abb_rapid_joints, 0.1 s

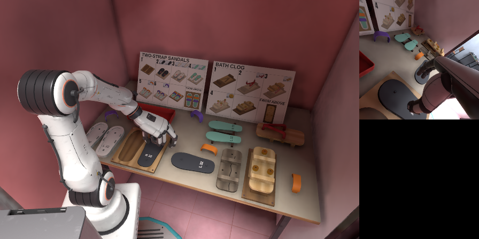R joints 9 -2 137 -63 68 103, 389 -188 82, -3 1 -100, -21 -98 0, 94, tips 21 9 177, 34 124 178, 9 124 178, -14 58 93, -31 56 85. Torso joints 460. Base. Camera -343 -293 902, 73 0 -68, -3 -100 -4
MoveAbsJ [9.3,-1.7,136.7,-63.4,68.0,102.5], vmax, fine, tool0;
g_MoveTo 94.1;
Set_thumb [21.4,8.9,176.9];
Set_index [33.9,124.2,178.3];
Set_middle [9.2,124.3,178.2];
Set_ring [-13.7,57.5,93.5];
Set_little [-30.5,55.7,84.8];
Set_torso [460.0];
Set_base [0.0,0.0,0.0];

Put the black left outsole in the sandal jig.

MoveAbsJ [13.3,-5.1,138.0,-64.4,64.1,97.0], vmax, fine, tool0;
g_MoveTo 94.3;
Set_thumb [21.5,8.7,176.9];
Set_index [34.0,124.4,178.3];
Set_middle [9.2,124.3,178.3];
Set_ring [-14.3,57.9,93.3];
Set_little [-30.3,55.7,85.0];
Set_base [0.2,0.2,0.0];
